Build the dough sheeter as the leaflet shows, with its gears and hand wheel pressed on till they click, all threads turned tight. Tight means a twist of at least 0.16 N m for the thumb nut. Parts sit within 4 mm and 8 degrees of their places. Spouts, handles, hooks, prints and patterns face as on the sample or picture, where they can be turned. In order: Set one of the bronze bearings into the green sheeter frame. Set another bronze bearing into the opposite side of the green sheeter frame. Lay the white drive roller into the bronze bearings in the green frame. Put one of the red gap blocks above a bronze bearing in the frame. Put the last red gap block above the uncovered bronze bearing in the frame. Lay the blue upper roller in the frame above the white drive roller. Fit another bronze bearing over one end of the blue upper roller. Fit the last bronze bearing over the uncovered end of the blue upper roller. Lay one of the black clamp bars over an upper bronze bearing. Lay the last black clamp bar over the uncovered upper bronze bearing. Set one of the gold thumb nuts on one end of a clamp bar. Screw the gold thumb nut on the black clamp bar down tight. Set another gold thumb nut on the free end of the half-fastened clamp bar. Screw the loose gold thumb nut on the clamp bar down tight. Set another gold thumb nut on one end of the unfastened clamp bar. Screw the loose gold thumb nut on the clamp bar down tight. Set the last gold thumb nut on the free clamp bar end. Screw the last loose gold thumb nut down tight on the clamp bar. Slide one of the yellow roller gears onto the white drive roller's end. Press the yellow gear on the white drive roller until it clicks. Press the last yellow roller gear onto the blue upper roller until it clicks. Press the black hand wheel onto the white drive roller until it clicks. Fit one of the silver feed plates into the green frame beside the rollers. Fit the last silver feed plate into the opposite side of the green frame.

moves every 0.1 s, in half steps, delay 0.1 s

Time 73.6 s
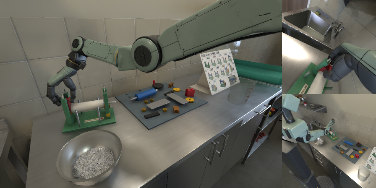C527 R412578389500600500406500466035t520529648i528583650m505583650r484584646e510520356

R502458501
R504442508t500497500i500502500m500502500r500502500
R518434530500508500500i500503500m500503500r500503500
R537436555500516497500
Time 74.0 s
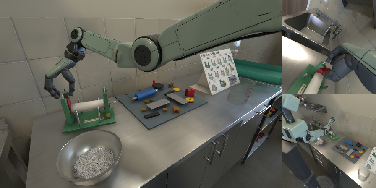C527 R413568390500600500406500466037t520528648i528584650m505584650r484585646e510520356

R557448579500522497500m500501500
R568462592500526497500
R578488594500528497500
R582508592500528497500
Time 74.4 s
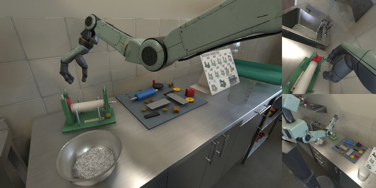C527 R426558408501600500401501484040t520527648i528586650m505586650r484587646e516522363

R584524586500528497500
R588530584501530498500
R590532580501530498500
R594532576501530498500
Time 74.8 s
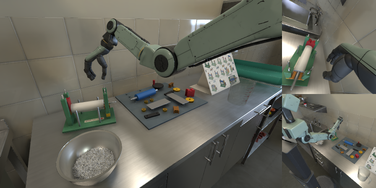C527 R445563427502600499400502506040t520527648i528586650m505586650r484587646e527529369

R597530571500530497500
R601530569500530497500
R604530564501530498500
R606530558501530498500
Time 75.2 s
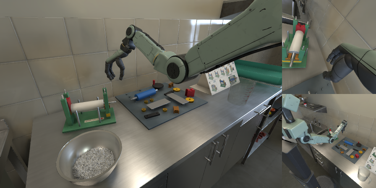C527 R467570443502600498404503529040t520527648i528586650m505586650r484587646e540537371

R608528552501530498500
R612526549501530498500
R614526543501530498500
R614526539501532498500
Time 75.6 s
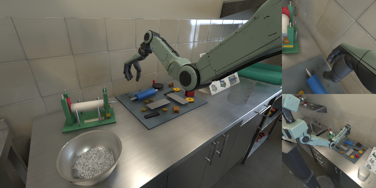C527 R492576454502600498414503551040t520527648i528586650m505586650r484587646e553545371

R616526533501532498500
R620524528501532498500
R622522522501532498500
R623522516500532500500
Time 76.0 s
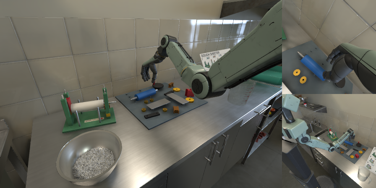C527 R518581461502600498429503570040t520527648i528586650m505586650r484587646e565552368

R622522510500532500500
R621520505501532498500
R623518499501534498500
R622518493501534498500
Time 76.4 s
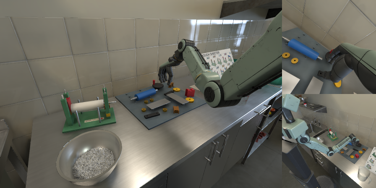C527 R545586463501600498449502586040t520527648i528586650m505586650r484587646e576558362

R620516486501532498500
R613516482501530498500
R594512481502526501500
R573508483502522501500
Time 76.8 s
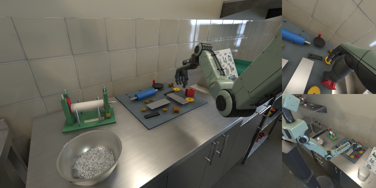C527 R571589460500600499471501596040t520527648i528586650m505586650r484587646e584564354

R550506488501514498500
R530504492500508497500
R512502496
R503500500500502500500
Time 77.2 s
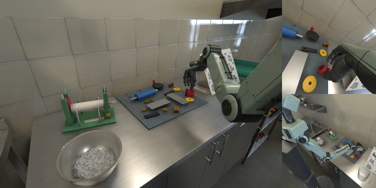C527 R581590458500600500480500598040t520527648i528586650m505586650r484587646e588566350

hold
hold
R498506499
R498516499500502500500
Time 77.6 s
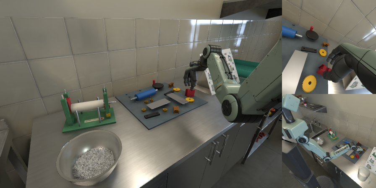C527 R581590458499600500481500598040t520527648i528586650m505586650r484587646e588566349

R500526497
R501530498
R500526500
R500518500
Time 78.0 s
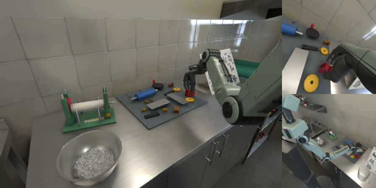C527 R581596457499600500482500598040t520527648i528586650m505586650r484587646e588567348

hold
R500502500
Rt500501501i500498500m500498500r500497500
Rt500504501i500495500m500495500r500494500
Rt500508500i500492500m500492500r500491500
